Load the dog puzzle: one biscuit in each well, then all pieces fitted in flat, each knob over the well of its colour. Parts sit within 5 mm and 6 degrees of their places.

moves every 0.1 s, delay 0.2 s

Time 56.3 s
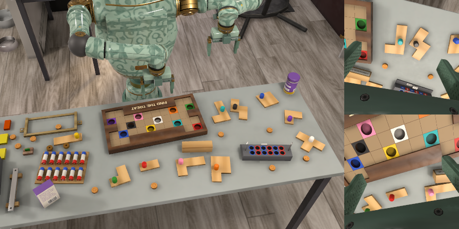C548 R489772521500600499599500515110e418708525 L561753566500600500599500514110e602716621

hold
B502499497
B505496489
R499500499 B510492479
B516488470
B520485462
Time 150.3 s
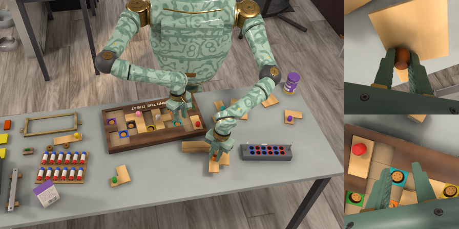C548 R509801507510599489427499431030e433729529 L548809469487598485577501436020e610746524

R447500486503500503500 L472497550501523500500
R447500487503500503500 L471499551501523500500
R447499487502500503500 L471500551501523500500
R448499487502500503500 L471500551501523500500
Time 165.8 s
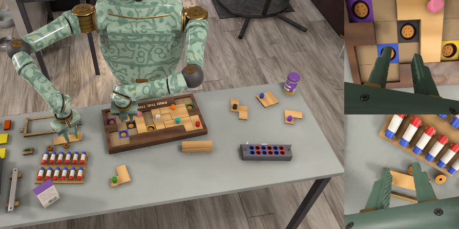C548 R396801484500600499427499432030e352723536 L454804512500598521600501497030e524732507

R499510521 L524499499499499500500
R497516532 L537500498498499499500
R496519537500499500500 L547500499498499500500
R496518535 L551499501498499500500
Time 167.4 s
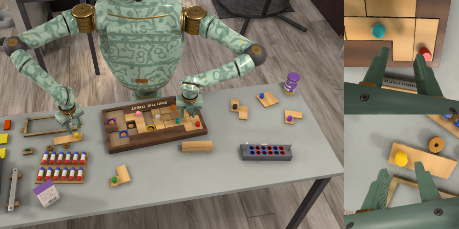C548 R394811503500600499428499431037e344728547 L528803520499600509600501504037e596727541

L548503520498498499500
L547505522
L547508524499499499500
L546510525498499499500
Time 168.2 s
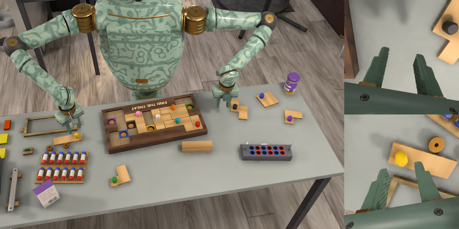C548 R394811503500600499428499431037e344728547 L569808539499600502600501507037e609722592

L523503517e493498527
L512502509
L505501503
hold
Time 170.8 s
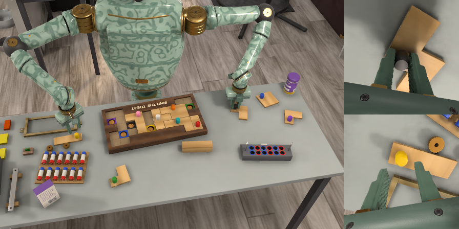C548 R394811503500600499428499431037e344728547 L583824548499600500599501510020e608722597

L486464484500510500500
R500500500 L478464476500516500500
L471471469500521500500
L465483465501525500500
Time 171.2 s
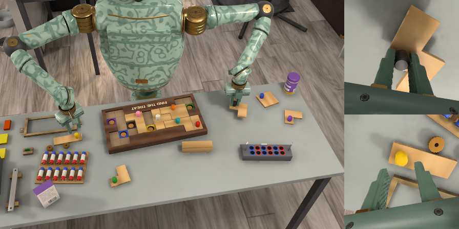C548 R394811504500600499428499431037e344728547 L579811544500600500600500499020e608720597

L462493464501527500500
L459498466500528500500
L458499468499529500500
L457500471499529501500e486508443
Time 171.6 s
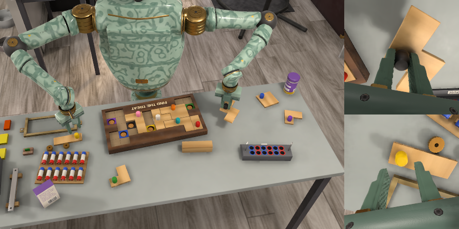C548 R395812503500600499428499431037e344728547 L564805529500600501592500461020e608725574

L456500474500529501500
L456499477500529500500
L455500480500529500500
L455500484499529500500
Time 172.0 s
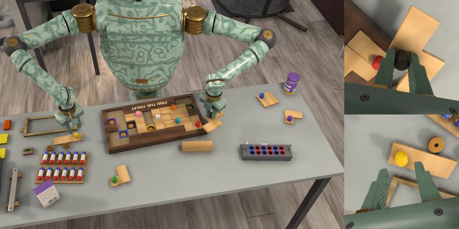C548 R394811503500600499428499431037e344728546 L544806517500600502566501425020e600729550

L454499487500529501500
L453499489500529501500
L452499492500529501500
L452500496500529500500
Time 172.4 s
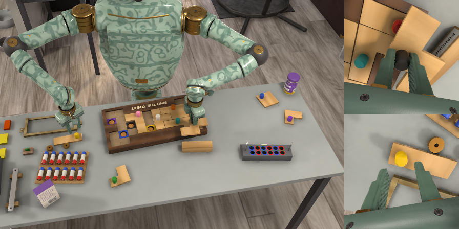C548 R394811503500600499428499431037e344728547 L524806510500600502527502404020e587732531

L451500498500529500500
L450500501500528501500
L450499504500528501500
L449499507500529501500
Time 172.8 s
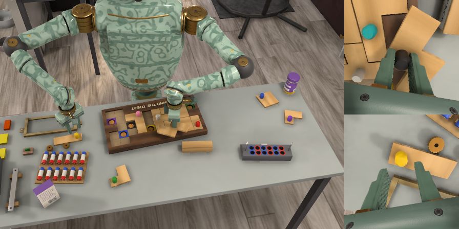C548 R394811503500600499428499431037e344728546 L503806508501600502482502402020e569735517

L449500510500529501500
L449502513500528501500
L449502515500528501500
L451503517499526501500
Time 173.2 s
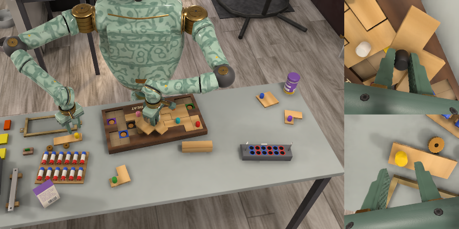C548 R394812503500600499428499431037e344728546 L480806511501600502441502419020e548738510

L455504517499524501500
L468504514500517501500
L481502509500510501500
L492502504500505500500
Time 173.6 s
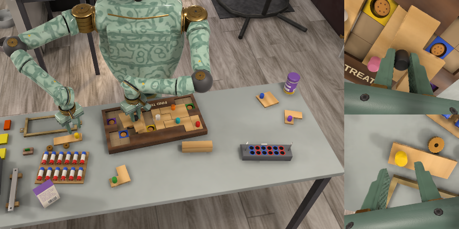C548 R394812503500600499428499431037e344728546 L460808518501600502415502447020e529742509

L498501501
hold
hold
R500507500 L502504500
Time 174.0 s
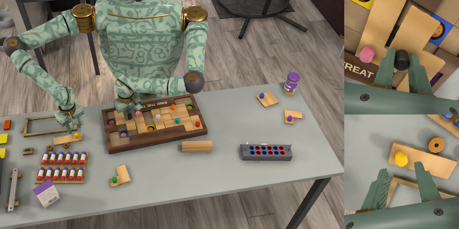C548 R394812503500600499428499431037e344728547 L456809520501600502412502452020e526742509

R501515500 L503509499
R501521500 L503512498
R501522500 L503512498
R501519500 L502511499
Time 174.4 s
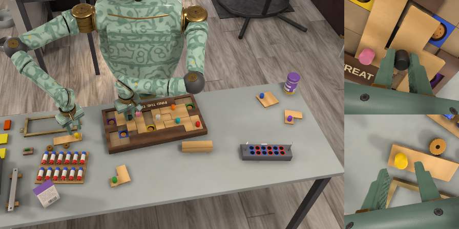C548 R395816503500600499428499431037e345730545 L457811520501600502412502452020e527745510

R500514500499500499500 L501508500
R500508500 L500506500
R500504500 L500505500
L500504501
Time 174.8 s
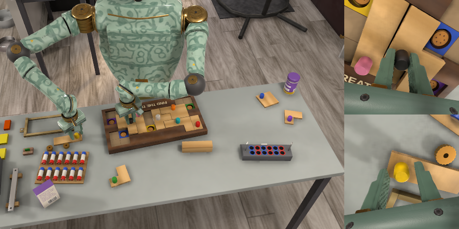C548 R395824503501600499428499431037e346734544 L458816519501600502412502452020e527747511

L500503501
L500502500
L500502500
hold
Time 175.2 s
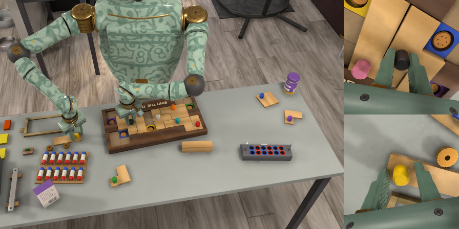C548 R395825503501600498428499431037e346734544 L458818519501600502412502452020e527749511

hold
R500499501500500500463 L500500501500500500510
hold
hold
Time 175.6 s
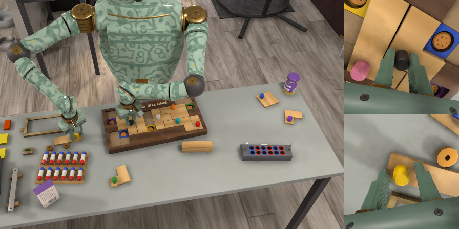C548 R395824503501600498428499431037e346734544 L457818519501600502412501452020e527749511

hold
R500499500 L500499500
R500494500 L500493500500500501500
R501485500 L501485500
R504470501500502501500 L505476499499499501500
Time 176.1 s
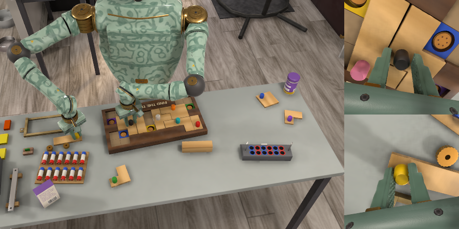C548 R395824503501600499428499431020e346734545 L457818519500600502412501452030e527748511

R510460502500505501500 L511471498500499500507
R523464503501512500500e504484491 L525479495500498500500
R537474504501519500500e514494480 L540491492500497500500
R548486505501524500500e522504473 L550498490500497500500
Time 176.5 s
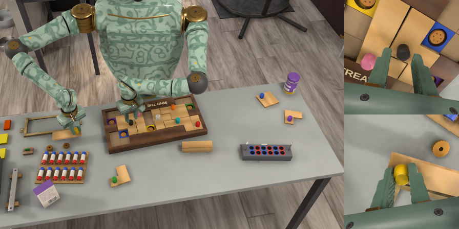C548 R398811503500600498423499436020e345727544 L461808518499600501413500451037e534741509

R553495506500527500500e528510469 L554500491500497500500
R554499506500528500500e532513469 L555501493501497499500
R553500507500528499500 L555500495501496499500
R554500507500529499500 L556500497500496499500
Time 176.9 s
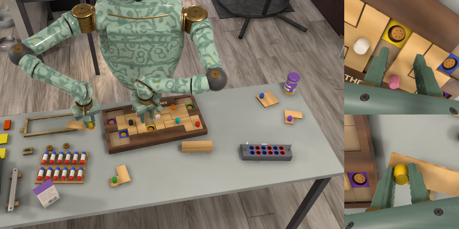C548 R419806505500600499405499468020e357731531 L483807514499600501415499447037e557739513

R554500507500529500500 L555501499500496500500
R555499506500529500500 L555500501500496500500
R554499506499528500500 L553500503500497499500
R553499507500528500500 L553500504500497499500
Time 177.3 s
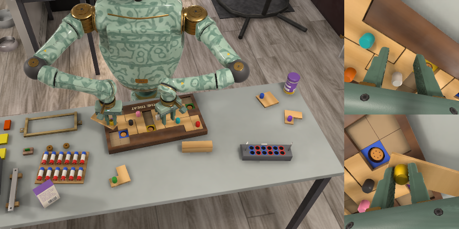C548 R443806508500600499401500511020e376738520 L507807513499600501419499442037e580737526

R553499506500528499500 L552500506500496499500
R551500506499527499500 L551500509501496500500
R546502506500525500500 L551500511500496500500
R535504505500519500500 L551500513500496499500
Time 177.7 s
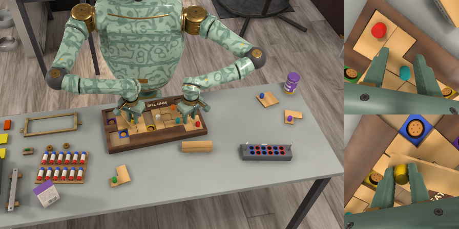C548 R467806510500600499414500552020e398745515 L530807515499600500422500438037e597733544

R521505503500511499500 L550500515500497499500
R509504501500505499500 L549500516500497500500
R502502500 L548500518500496500500
L548500521500496499500
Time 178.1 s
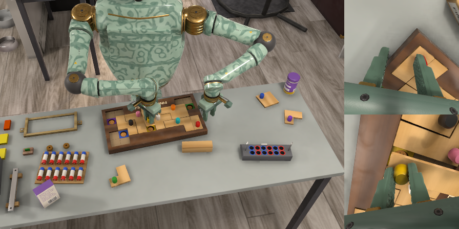C548 R480808512500600500430500571020e408749515 L553807520499600500425499434037e606728566

R499500500 L548500523500496499500
L547500524500496500500
L545499526500496500500
L545500529501497499500e496488542
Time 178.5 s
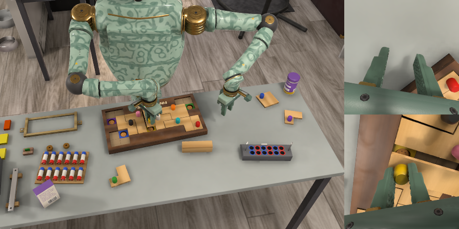C548 R480808512500600500430500571020e408749515 L574807529499600500430499429037e609720587

L545501530501497499500
L544503532500496500500
L543504534500496500500
L542505535500497499500e490494528
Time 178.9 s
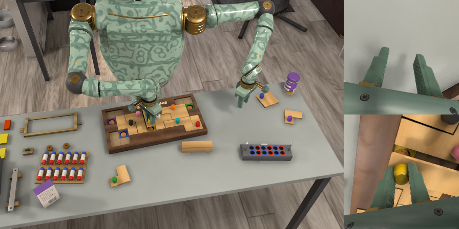C548 R480808512500600500430500571020e408749515 L594807542499600500433500425037e606715604

L540507537500497499500e490497525
L537506536500497500500e491498521
L533505532500497500500e492499518
R500500501 L522503522500498499500
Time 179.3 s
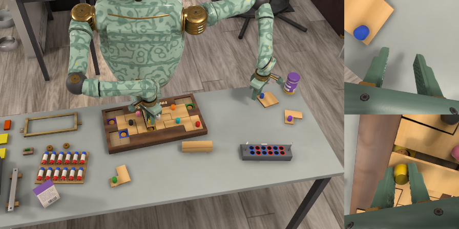C548 R480808512500600500430500571020e408749515 L612810557499600500438500422037e602713615

L511501512
L504500505
hold
hold
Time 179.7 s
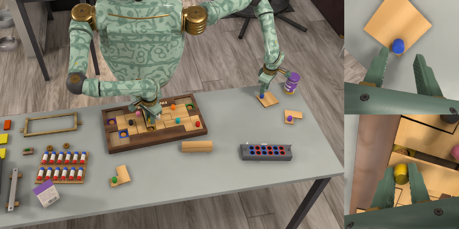C548 R480808512500600500430500571020e408749515 L620811565499600500439500420037e600713619

R500505500 L499507501501499500500
R500510500 L499515502
R500513500500501500500e501503501 L499519502500499500500
R499514501e501499500 L498521501500499500500
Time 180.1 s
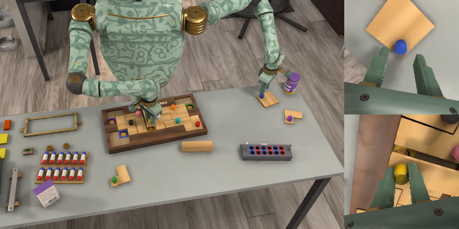C548 R480810512500600500430500571020e408750515 L620814566499600501440500420037e601714617

R499512501e501501500 L499519501
R500509500 L500514501
R500507500 L499508500
R499505500 L499503500
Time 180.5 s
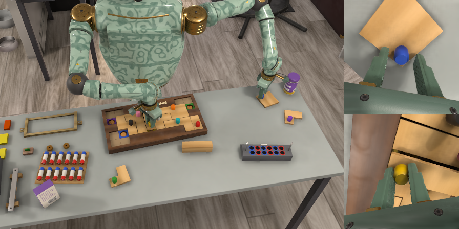C548 R480815512500600500430500572020e409751516 L620823566499600501441500419037e603717613

R499505501
R500504500
R500503500
R500502500
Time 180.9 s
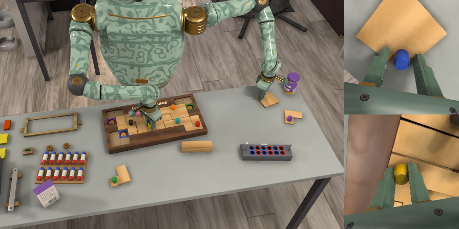C548 R480818512500600500430500572020e409753516 L620824566499600501441500419037e603717613

hold
hold
R500501500500500500510 L500500500500500500463
hold
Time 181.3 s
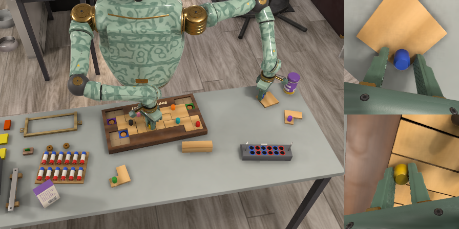C548 R480818512500600499430500572020e409753516 L620824566499600501441500419037e603717613

hold
hold
R499496501 L500496500
R499491501 L499491500
